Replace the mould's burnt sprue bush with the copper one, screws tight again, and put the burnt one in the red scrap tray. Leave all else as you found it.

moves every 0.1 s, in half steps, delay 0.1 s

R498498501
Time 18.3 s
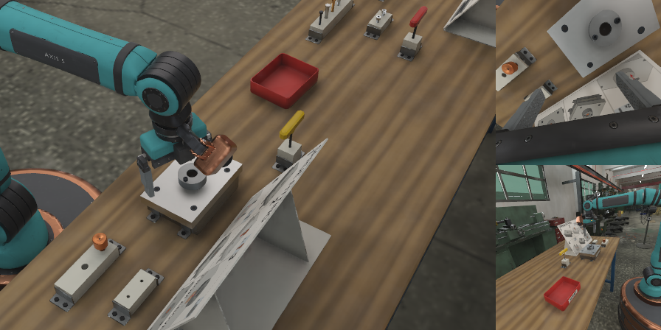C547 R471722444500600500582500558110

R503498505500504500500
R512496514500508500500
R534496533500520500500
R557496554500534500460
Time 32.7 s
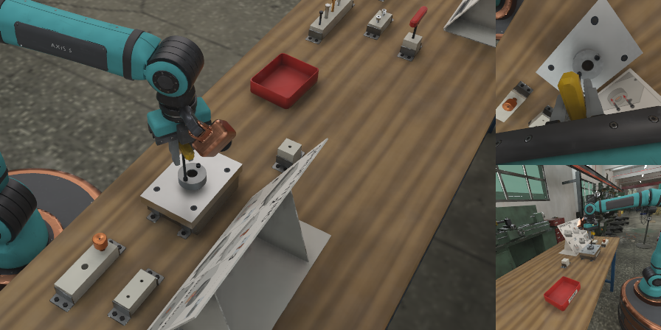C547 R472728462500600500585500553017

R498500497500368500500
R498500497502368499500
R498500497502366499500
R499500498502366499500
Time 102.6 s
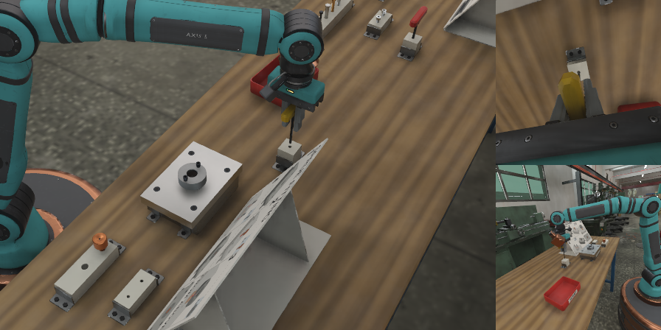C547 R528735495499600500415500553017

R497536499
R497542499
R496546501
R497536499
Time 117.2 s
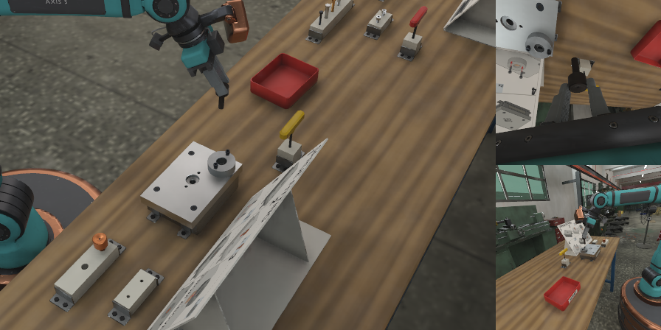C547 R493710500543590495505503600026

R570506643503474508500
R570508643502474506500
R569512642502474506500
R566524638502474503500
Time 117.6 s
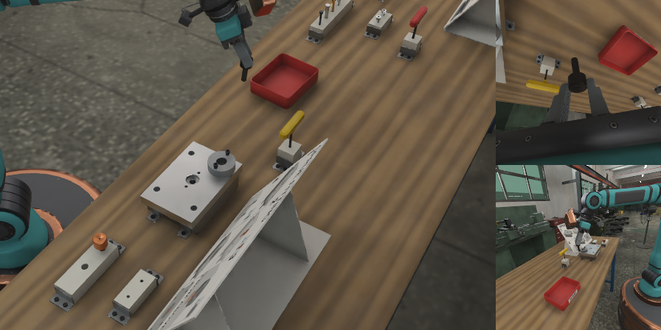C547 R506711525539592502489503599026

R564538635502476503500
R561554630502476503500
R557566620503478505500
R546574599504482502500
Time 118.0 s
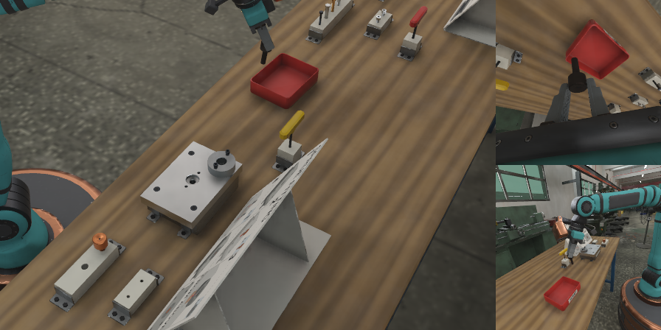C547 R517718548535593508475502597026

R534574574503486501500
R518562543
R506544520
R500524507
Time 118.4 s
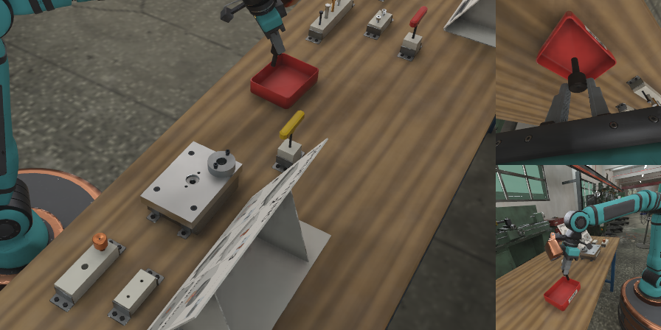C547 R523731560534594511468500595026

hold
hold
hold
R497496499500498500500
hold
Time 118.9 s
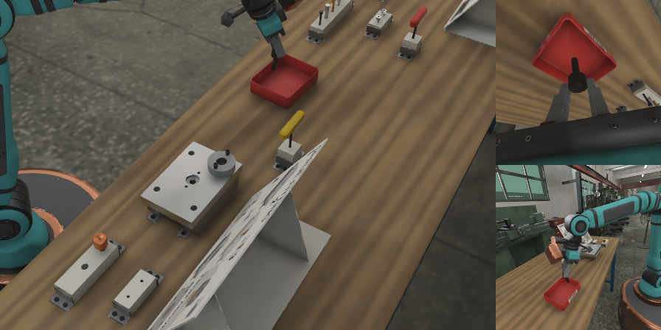C547 R523733561534593512468500595026

hold
hold
R497506499
R498520501
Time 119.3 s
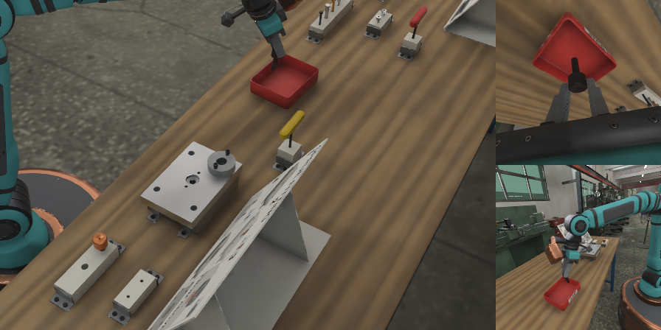C547 R523733561534593512467500594026

R498540501
R498556501
R498560501
R501556502
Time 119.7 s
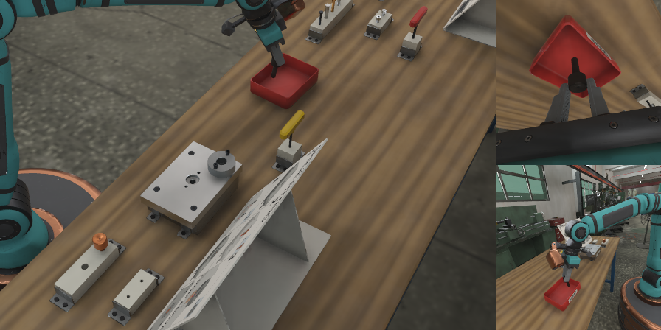C547 R524741561533594512467500594026

R508540505
R517528508
R527518511
R532518512
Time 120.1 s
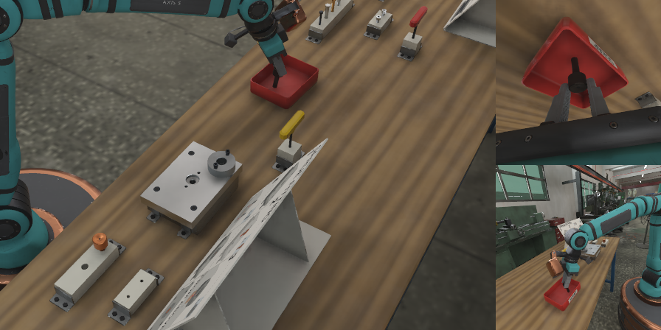C547 R526748561533593512467500594027

R535528513
R529536512
R523540509
R519536507
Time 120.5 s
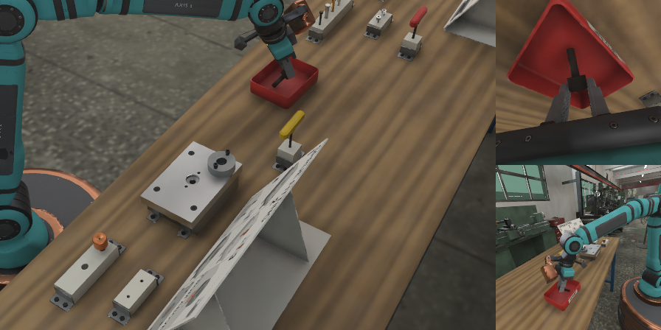C547 R532753563533594512467500594027

R510524505
R505516504
R501508502
hold
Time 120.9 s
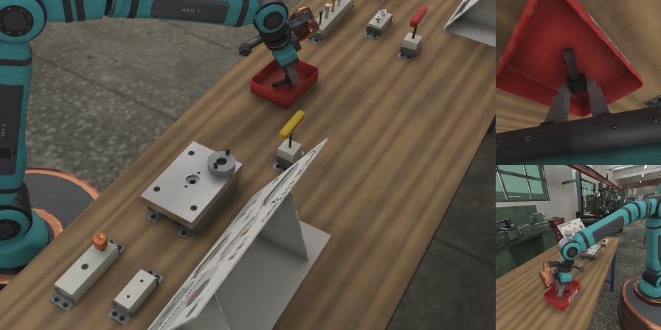C547 R534757564533594512467500594027

hold
R498498501
hold
R498498501500500500514
R498498501500500500513
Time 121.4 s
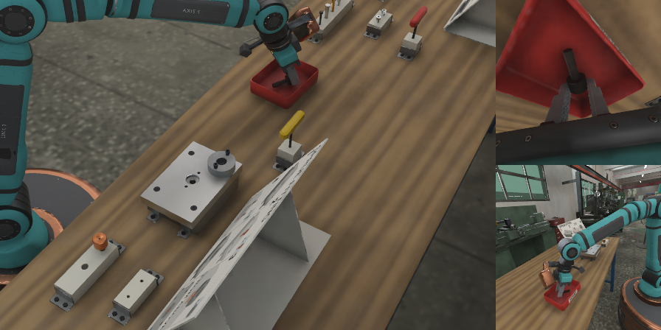C547 R534757564533594512467500594026

hold
hold
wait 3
R497486499
R497470499
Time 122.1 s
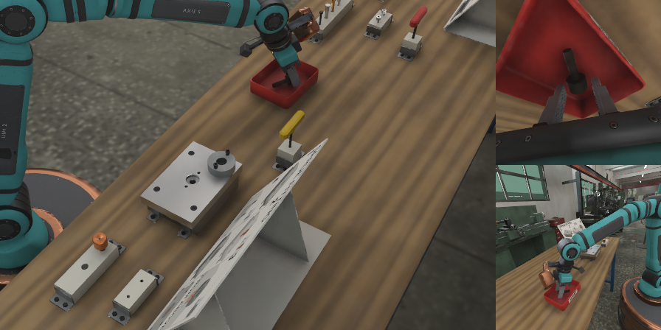C547 R534758564533594512467500594039

R497442499
R494418494502502499500
R481408479500506500500
R464412456500510500507
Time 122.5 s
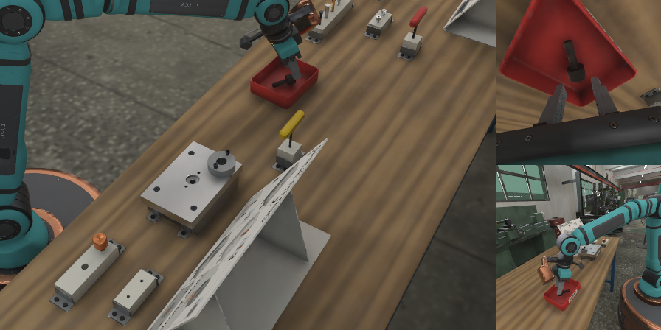C547 R534750564533594512467500594039

R440432422498518501500
R419456395497524499500
R405476373497528499500
R397486364496530501500
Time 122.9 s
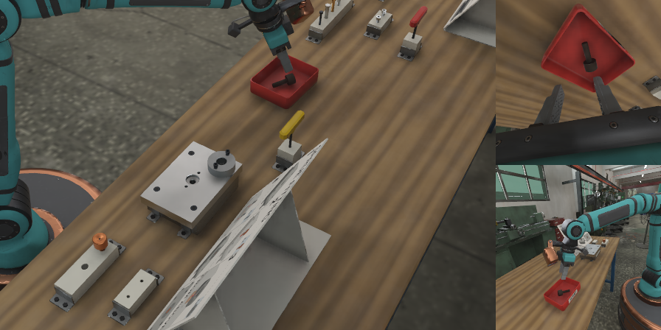C547 R528738555534594509474500597046

R395490361496530501500
R394490359496532501500
R395490361496532498500
R394490359496532498500
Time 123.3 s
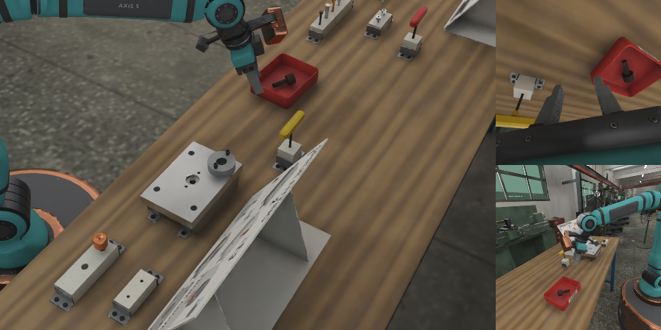C547 R508736529535594501494501600046

R394490359496530498500
R394490359496530498500
R395490358496532498500
R394492359495532496500
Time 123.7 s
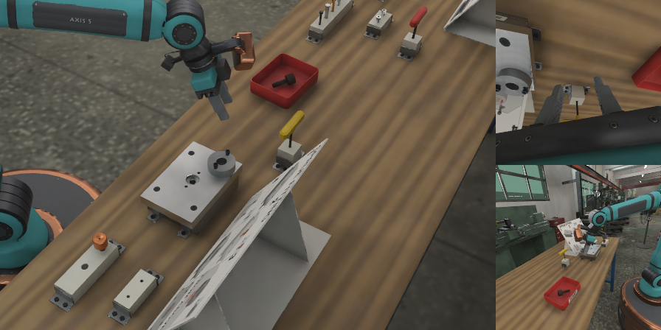C547 R490734504536593493512502599046

R394492359497532495500
R394490359496530493500
R395490358496530493500
R395490358496532493500
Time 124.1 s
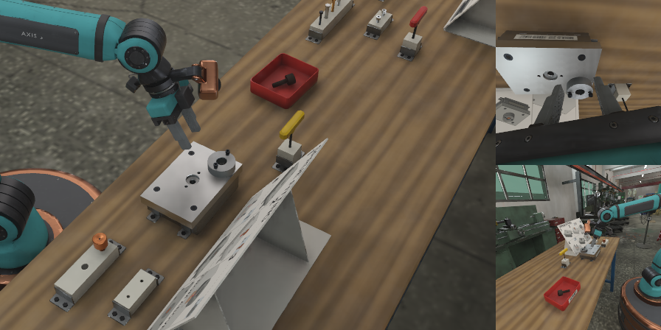C547 R472733480537592486530502595046

R395490358496532493500
R395490361496530493500
R397490364496530493500
R402492368496528493500
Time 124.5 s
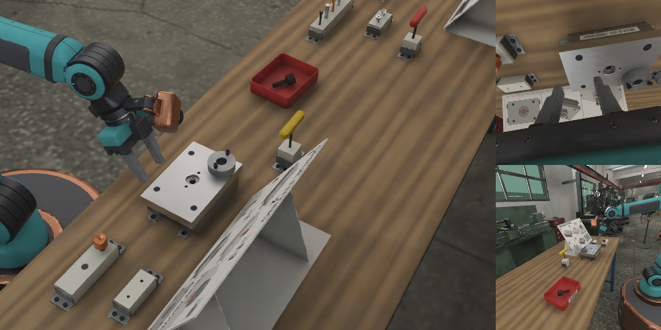C547 R455731455538590478547502588046

R410498377496526493500
R419510391496524493500
R439526418497518495500
R458540446498512497500
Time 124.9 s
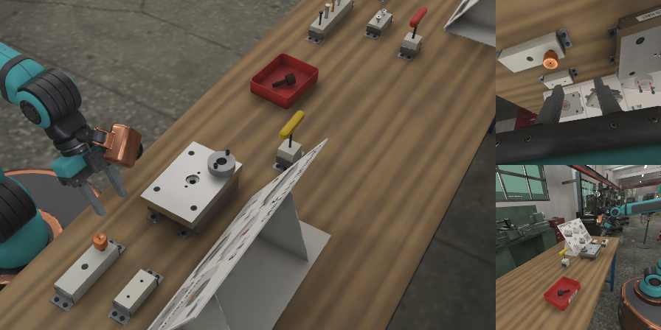C547 R439731433538588471560500580046

R480542473497506499500
R490538488497504499500
R496522498
R498510501
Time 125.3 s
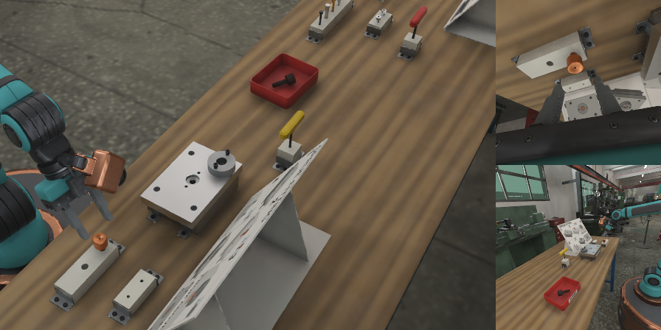C547 R433738426538587469565499576046

hold
hold
hold
R500508500
R500518500
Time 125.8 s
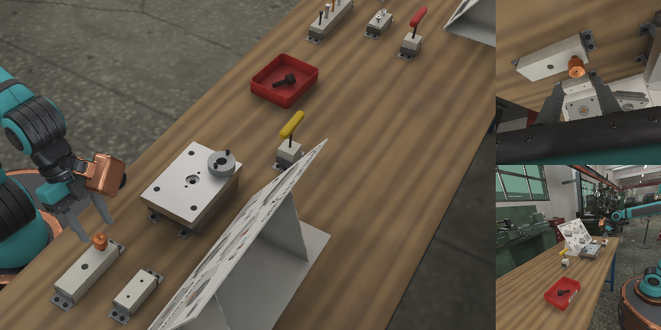C547 R433740426538587468565500576046

R501530502
R499536503
R499532503
R498520501
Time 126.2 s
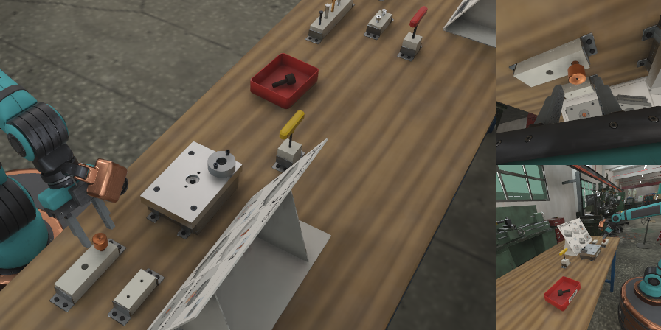C547 R434744426538587468565500576046

R498508501
hold
hold
R499498503500500500460
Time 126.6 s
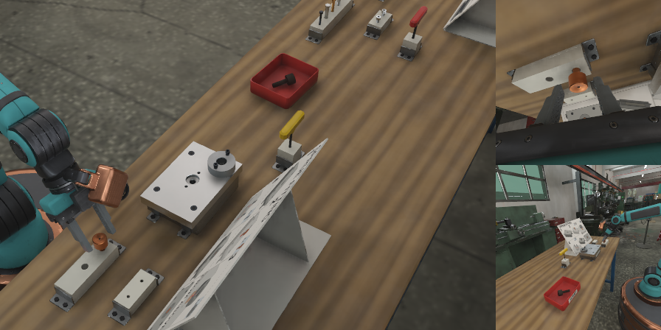C547 R434747426538587468565500576046

R499498503500500500460
R498498501500500500460
R498498501500500500490
R498498501500500500490
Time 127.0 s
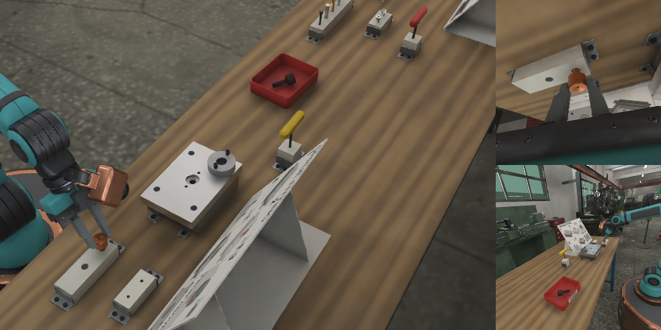C547 R434747426538587468565500576027

R500498500500500500490
hold
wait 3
R499492503
R499482503
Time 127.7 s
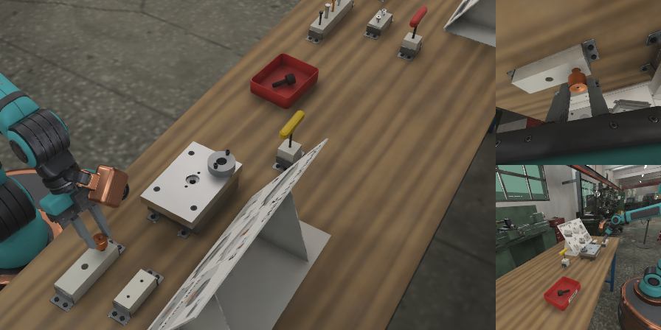C547 R434747426538587468565499576027

R498466501
R498448501
R498428501
R503414505500498500500
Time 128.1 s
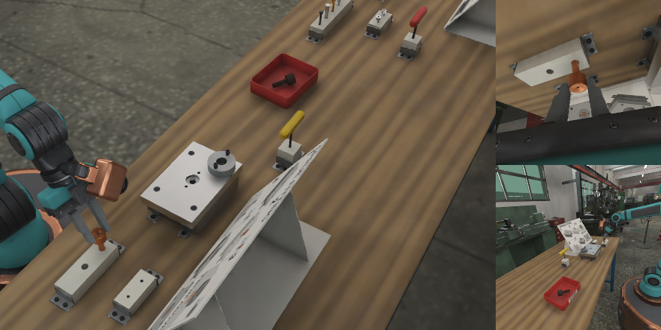C547 R434743426538587468565500576027

R516412518500494500500
R535422535500490500500
R560448559501482502500
R582472578501474502500
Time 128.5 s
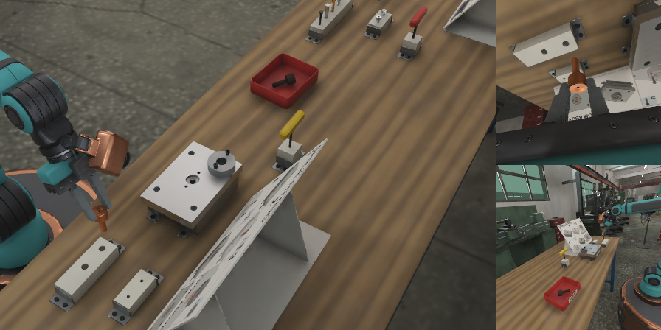C547 R437727430539587470562500578027

R597490594501468502500
R606498600502466499500
R609502605502466499500
R609502605501466497500
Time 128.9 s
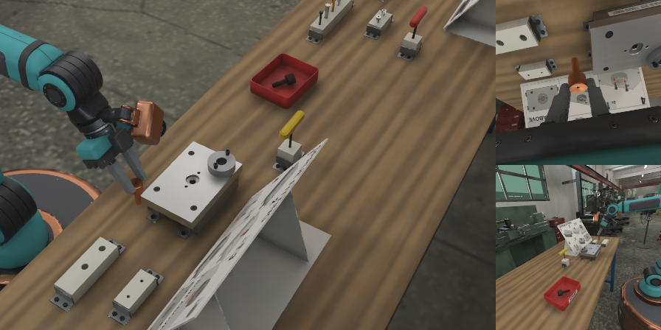C547 R454725445542588477547501588027

R604506601501468497500
R593508592501470497500
R570518571502476496500
R546524549501484497500
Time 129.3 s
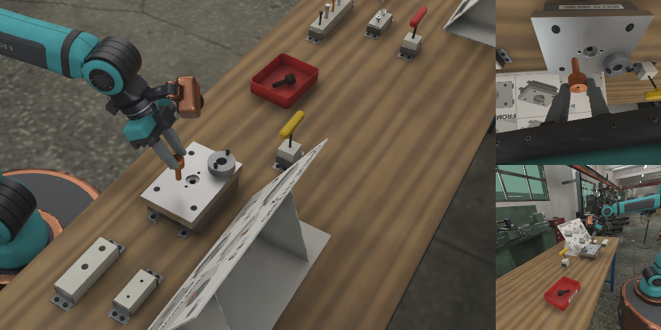C547 R472727462546587485530501595027

R524524525
R508518512502496499500
R499510503
R498504501
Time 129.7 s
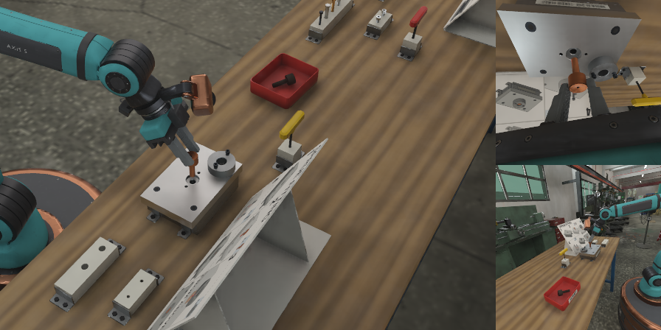C547 R476731467548587488525500597027

hold
hold
hold
R497504499
R497512499
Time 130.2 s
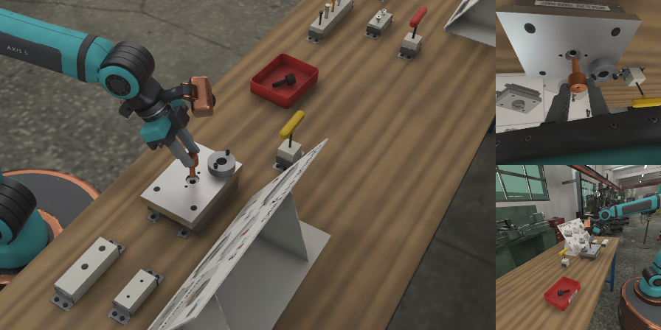C547 R476731467548587488525499597027

R496520501
R497524502
R497528502
R498532501
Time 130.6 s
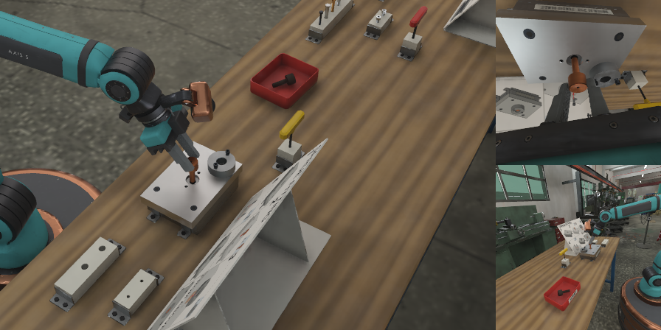C547 R476735466548587488525499597027

R498536501
R498540501
R498536501
R498526501
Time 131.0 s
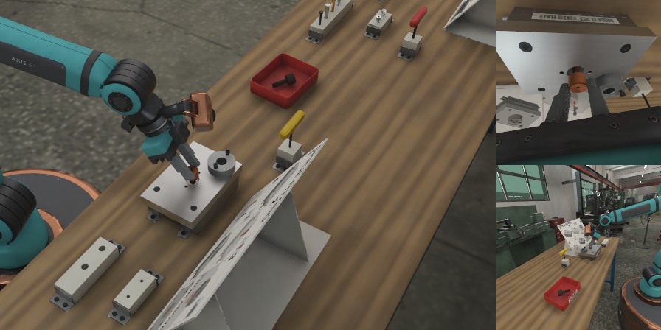C547 R476742466548587488525499597027

R498518501
R498512501
hold
hold
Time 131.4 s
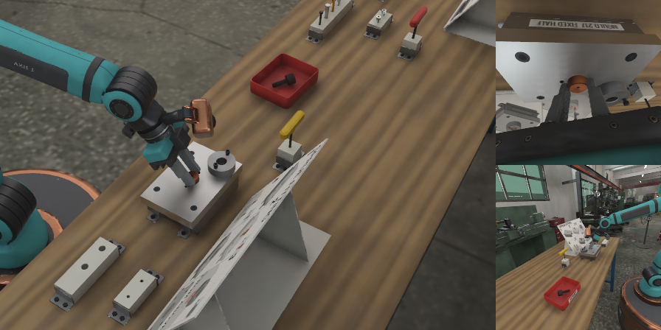C547 R476746466548587488525499597027

R498502501500500500515
hold
hold
hold
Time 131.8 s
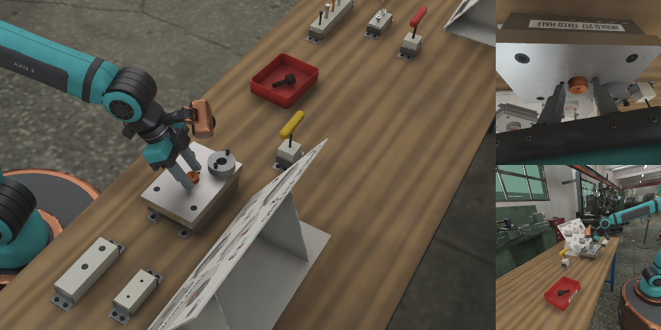C547 R476746466548587488525500597042

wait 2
R498488501
R498476501
R502456503
R509446506
R525448517
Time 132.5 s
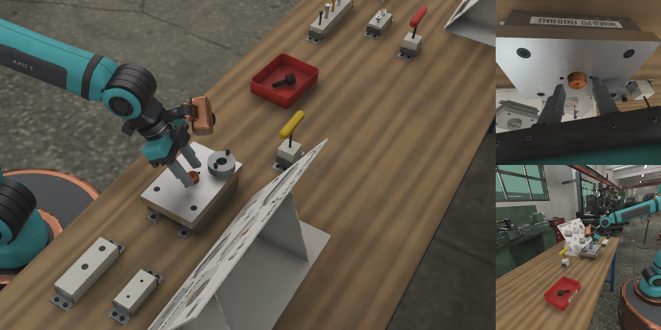C547 R476743466548587488525499597042

R544460526500500500535
R560478537
R564490539
R556498535
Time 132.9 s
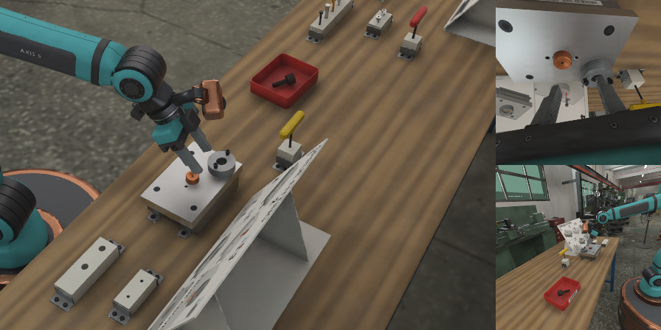C547 R483736470548587488525500597064

R541500526
R522500515
hold
hold
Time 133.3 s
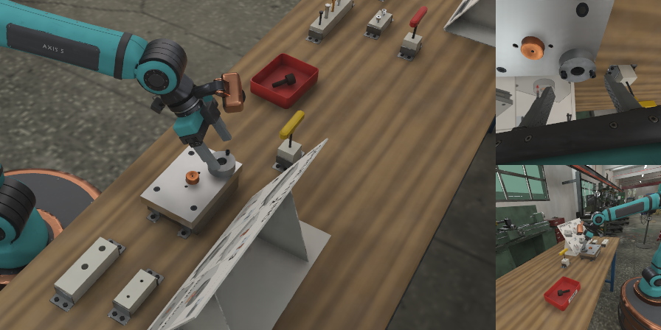C547 R491736475548587488525500597077

hold
R497504502
R497514502
R497526502
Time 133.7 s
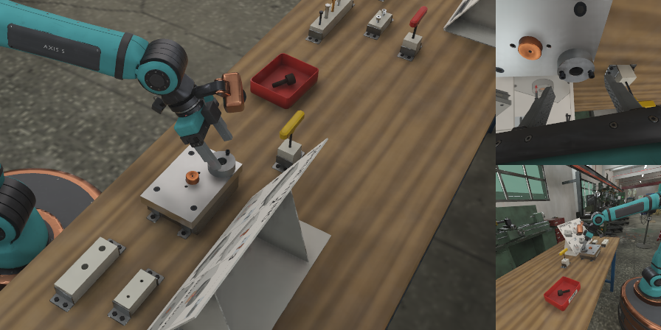C547 R491736475548587488525500597077

R497536499
R498538501
R497534499
R498522501
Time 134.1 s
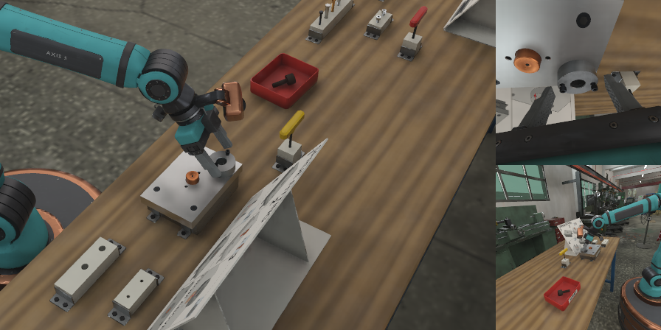C547 R491743475548587488525499597077

R498512501
hold
hold
hold
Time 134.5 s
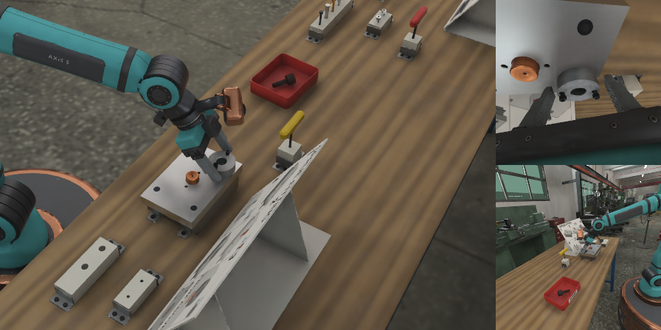C547 R491745475548587488525499597077

R496496501500500500460
R496496501500500500460
R497498499500500500460
R498498501500500500460
R498498501500500500490
R498498501500500500490
R498498501500500500490
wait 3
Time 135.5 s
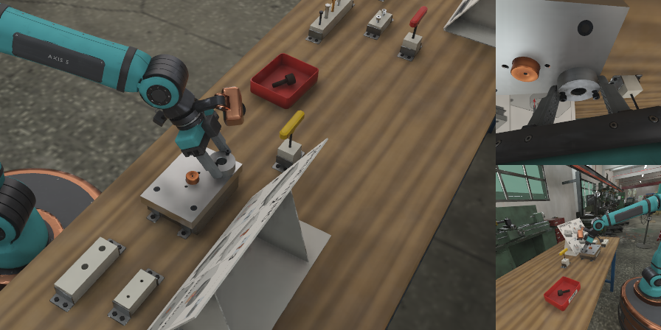C547 R491745475548587488525499597059

hold
R497490499
R497480499
R491464497
R479454490499500498500
R457456478
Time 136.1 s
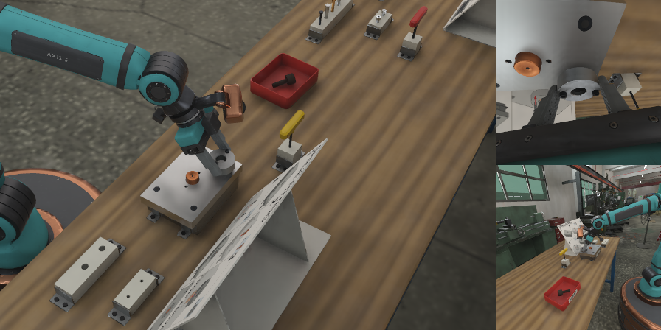C547 R491742475548587488525500597059

R437468465
R428486459
R433500463
R452508474
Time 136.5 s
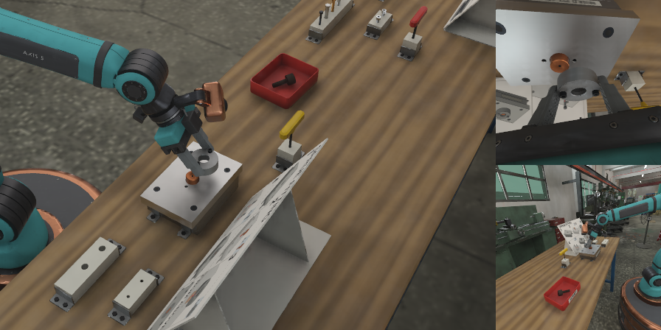C547 R481738469548587488525499597059

R471508485
hold
hold
hold
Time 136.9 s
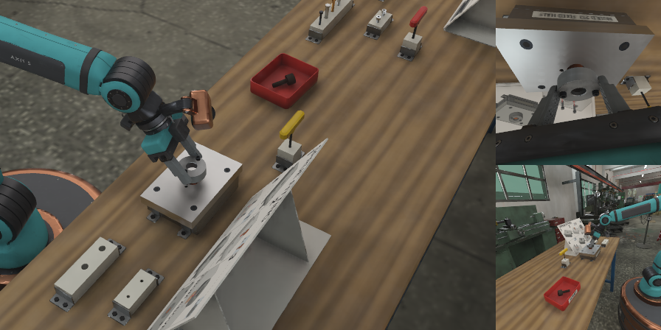C547 R476740466548587488525500597059

hold
R498500501
R497504499
R497510499
R498514501
R497516502
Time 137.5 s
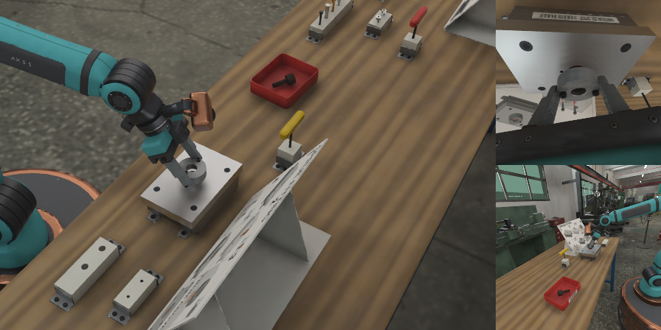C547 R476741466548587488525500597059

R497516502
R497512502
R498508501
hold
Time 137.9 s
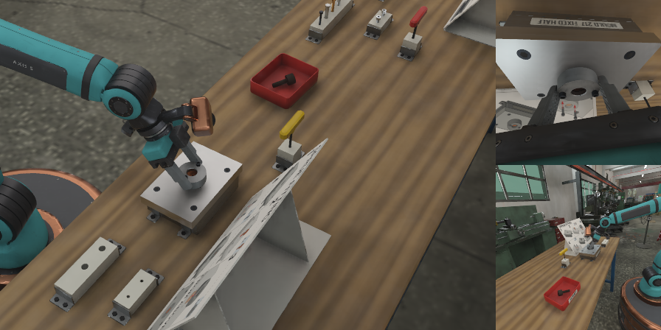C547 R476745466548587488525500597059

hold
hold
R498500501500500500516
hold
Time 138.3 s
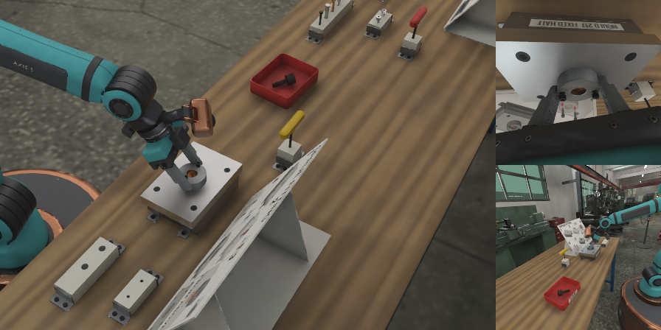C547 R476745466548587488525500597060

hold
hold
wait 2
R498488501
R498476501
